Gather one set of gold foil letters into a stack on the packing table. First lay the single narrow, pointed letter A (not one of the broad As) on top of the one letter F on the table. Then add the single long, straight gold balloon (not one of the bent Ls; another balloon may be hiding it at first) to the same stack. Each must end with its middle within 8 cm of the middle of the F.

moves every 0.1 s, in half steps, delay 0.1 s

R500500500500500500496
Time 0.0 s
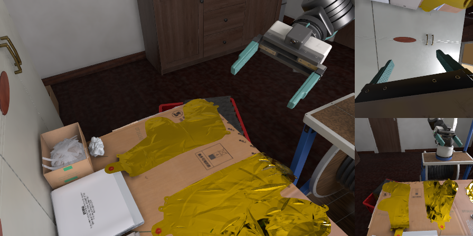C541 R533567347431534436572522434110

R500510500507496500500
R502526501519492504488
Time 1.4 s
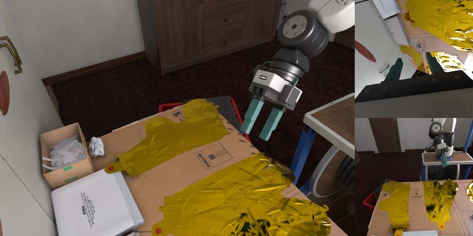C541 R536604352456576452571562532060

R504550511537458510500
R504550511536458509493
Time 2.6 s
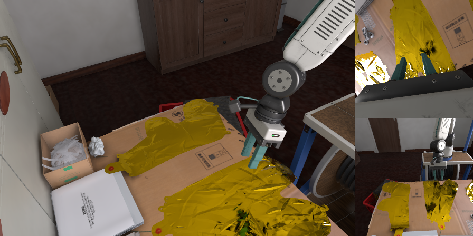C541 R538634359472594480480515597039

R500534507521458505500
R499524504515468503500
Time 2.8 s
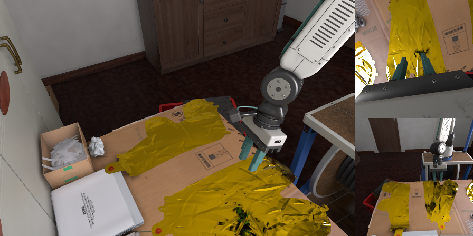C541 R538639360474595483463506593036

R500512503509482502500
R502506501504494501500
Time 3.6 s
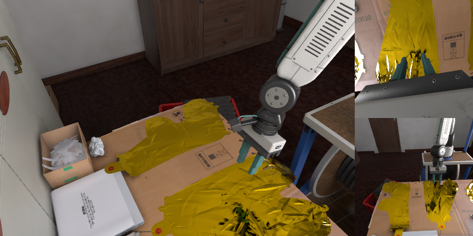C541 R537643361474596486452500588036

R497550518
R497552518
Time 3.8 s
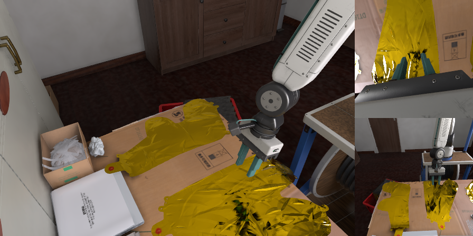C541 R537648363474596486452500588036

R497550515
R497546515
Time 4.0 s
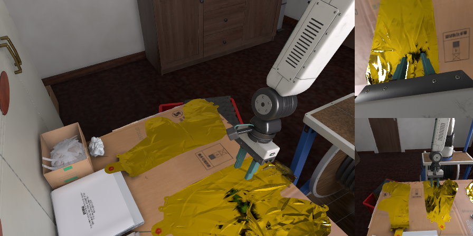C541 R537654365474596486452500588036

R497544515
R499546512
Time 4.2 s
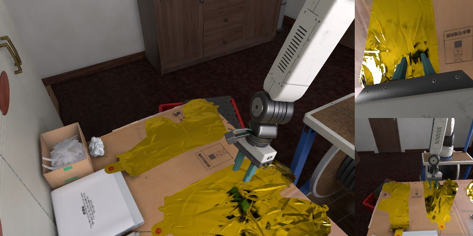C541 R536659366474596486452500588036

R500546507
R499536504
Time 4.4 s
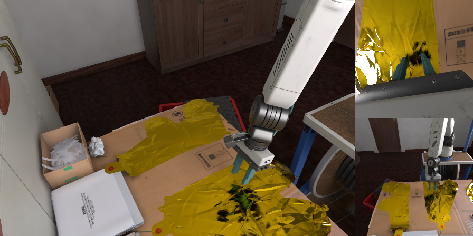C541 R536664368474596486452500588036

R499524502
R500516500
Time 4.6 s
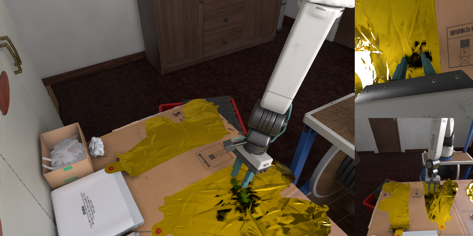C541 R536668368474596486452500588036

R498512499
R500508500
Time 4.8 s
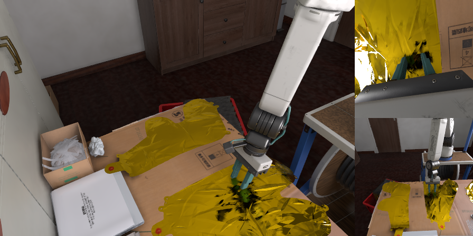C541 R536669368474596486452500588036

hold
R498508499500500500500
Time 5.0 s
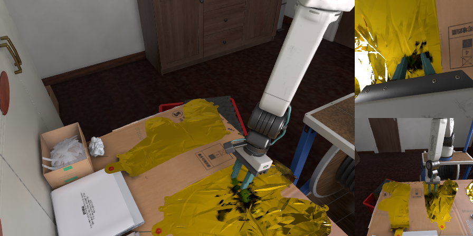C541 R536669368474595486452500588036

hold
hold
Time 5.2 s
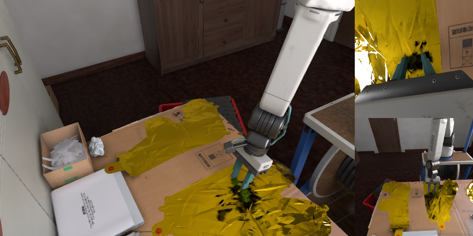C541 R536669368474595486452500588036

hold
hold
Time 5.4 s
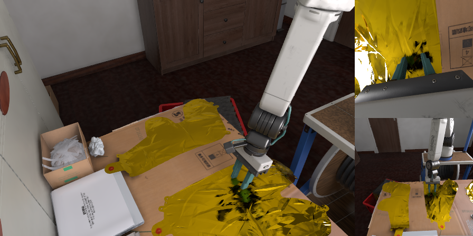C541 R536669368474595486452500588036

R498508499500500500496
hold
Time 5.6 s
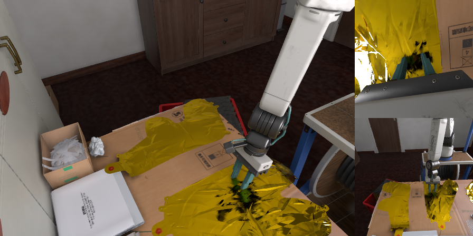C541 R536669368474595486452500588036

hold
hold
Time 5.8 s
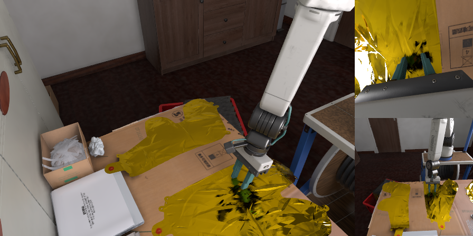C541 R536669368474595486452500588034

R497508500500500500496
hold
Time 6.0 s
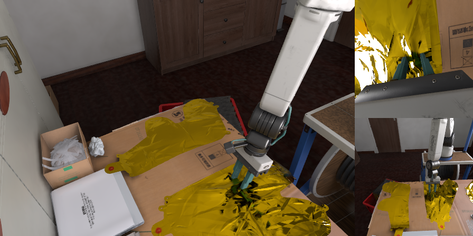C541 R536669368474595486452500588030

R499508502500500500496
hold
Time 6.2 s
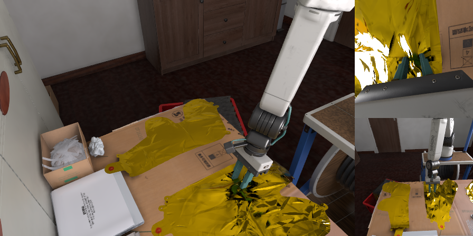C541 R536669368473595486452500588027

R497508500501500498496
hold
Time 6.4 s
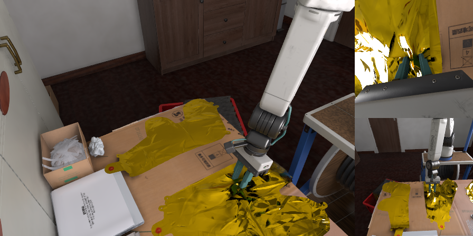C541 R536669368473595486452500588024

R500508500500500500496
hold
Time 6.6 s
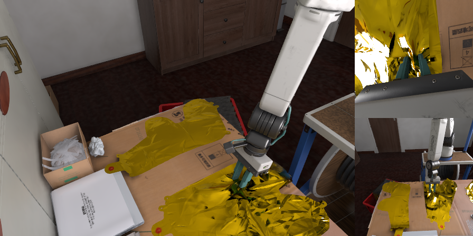C541 R536669368474595486452500588021

R497508500500500500496
hold
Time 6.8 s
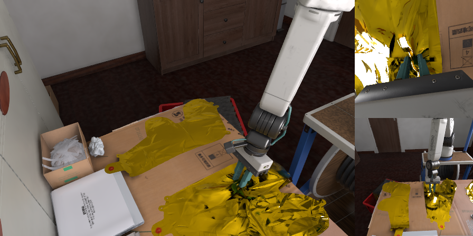C541 R536669368473595486452500588018

R500508500501500498496
hold
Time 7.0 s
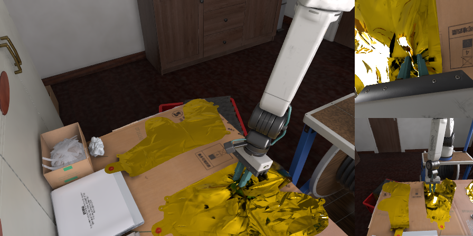C541 R536669368473595486452500588014

R500508500500500500496
hold
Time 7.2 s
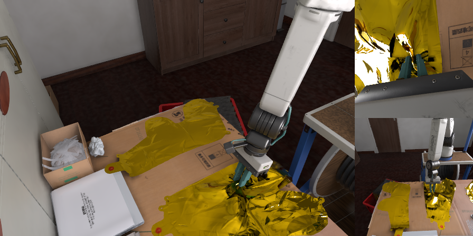C541 R536669368474595486452500588012

R499508502500500500497
hold
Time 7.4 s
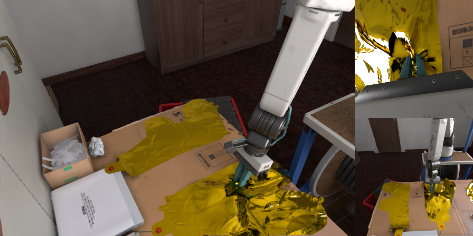C541 R536669368473595486452500588009

R499508502501500498497
hold
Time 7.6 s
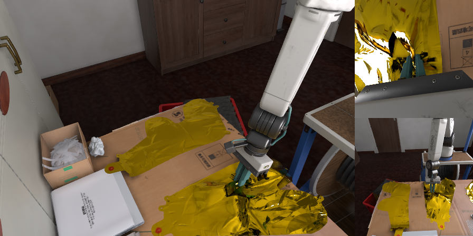C541 R536669368473595486452500588006

hold
hold
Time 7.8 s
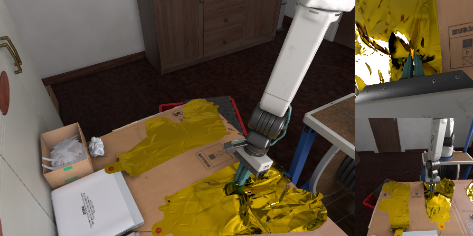C541 R536669368473595486452500588005

R497508500500500500497
hold
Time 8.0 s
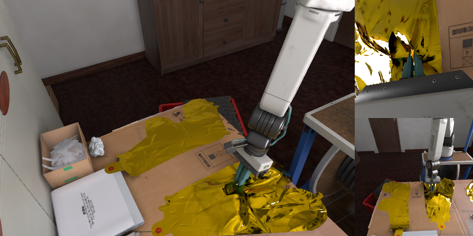C541 R536669368473595486452500588002

hold
hold
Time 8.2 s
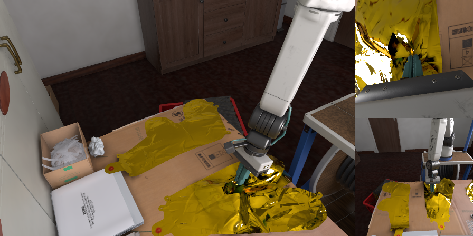C541 R536669368473595486452500588002

hold
R500508500500500500506
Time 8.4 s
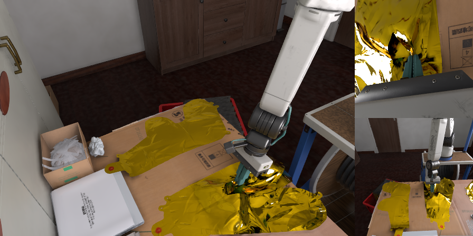C541 R536669368473595486452500588002

hold
hold
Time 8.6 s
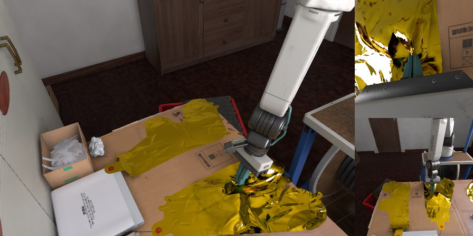C541 R536669368473595486452500588002

hold
hold
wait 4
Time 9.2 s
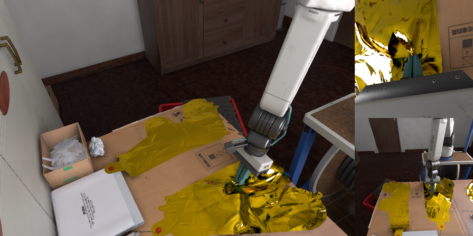C541 R536669368473595486452500588002

R497492500
R497476500
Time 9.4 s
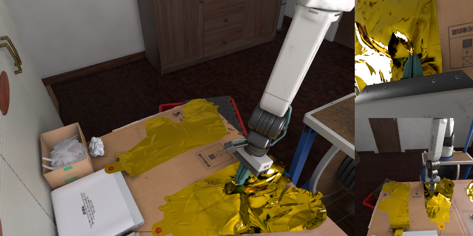C541 R536669368473595486452500588002

R499462502
R499458504
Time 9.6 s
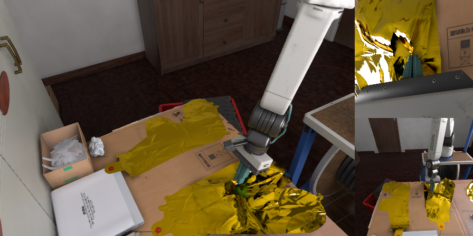C541 R536667368473595486452500588002

R496456505
R496458505
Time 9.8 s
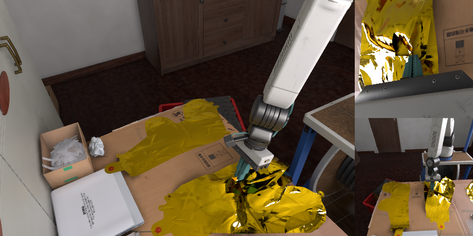C541 R536662368473595486452500588002

R494456508
R492452514
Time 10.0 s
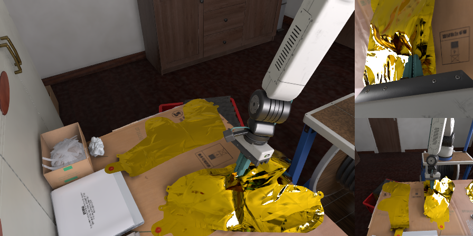C541 R535658369473595486452500588002

R487444520
R484436525
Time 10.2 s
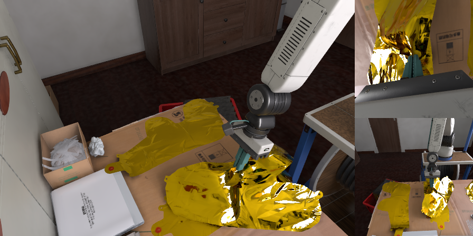C541 R534652370473595486452500588002

R480438530
R481446533
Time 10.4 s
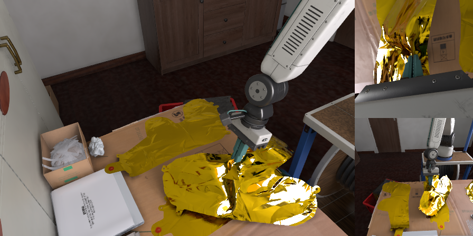C541 R532645373473595486452500588002

R483460527
R489472519
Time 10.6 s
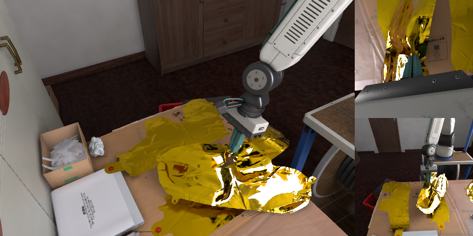C541 R530639376473595486452500588002

R493486510
hold
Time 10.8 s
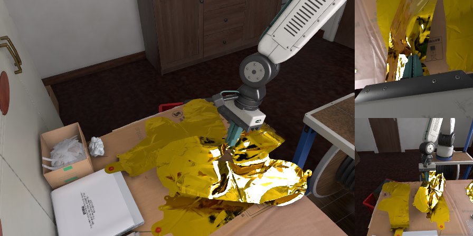C541 R529636379473595486452500588002

hold
hold
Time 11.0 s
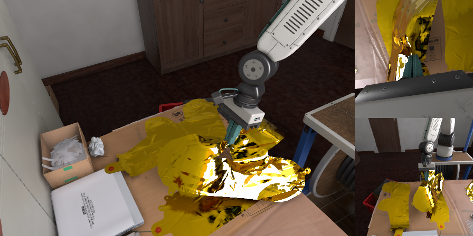C541 R528635379473595486452500588002

hold
hold
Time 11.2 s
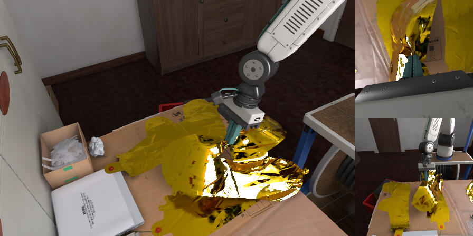C541 R528636379473595486452500588002

hold
hold
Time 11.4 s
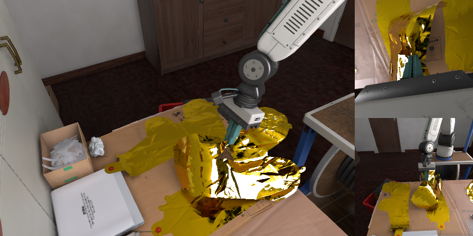C541 R528636379473595486452500588002

hold
hold
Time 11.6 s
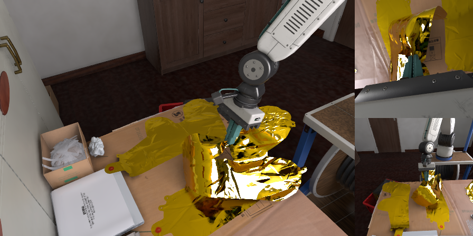C541 R528636379473595486452500588002

hold
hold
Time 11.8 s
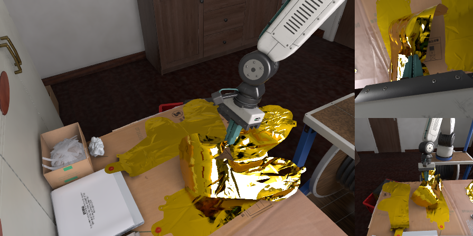C541 R528636379473595486452500588002

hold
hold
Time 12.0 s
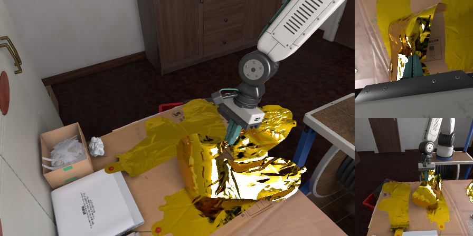C541 R528636379473595486452500588002

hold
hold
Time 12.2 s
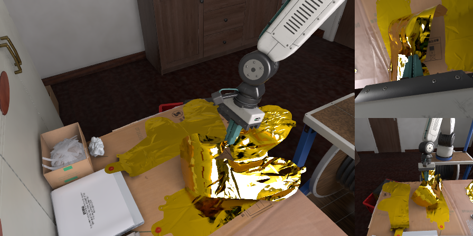C541 R528636379473595486452500588002

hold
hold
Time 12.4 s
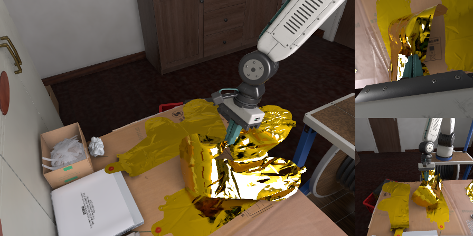C541 R528636379473595486452500588002

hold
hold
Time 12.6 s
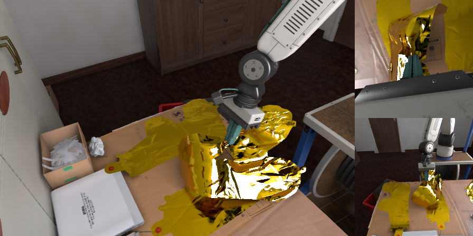C541 R528636379473595486452500588002

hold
R489500514499500502500
